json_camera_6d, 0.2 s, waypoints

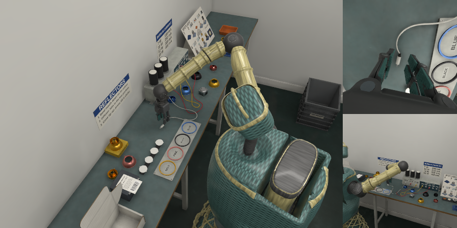R -51 28 1710, 5 68 73, 73 47 -49, 37. Base. Camera 1322, -5 -69 -72
{"arm": {"position": [-0.051, 0.028, 1.710], "rotation": [0.679, -0.559, 0.476, 0.733, 0.471, -0.492], "gripper": 0.037}, "base": [0.000, 0.000, 0.000]}

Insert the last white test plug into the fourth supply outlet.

{"arm": {"position": [-0.049, 0.047, 1.732], "rotation": [0.639, -0.578, 0.508, 0.768, 0.443, -0.462], "gripper": 0.034}, "base": [0.000, 0.000, 0.000]}
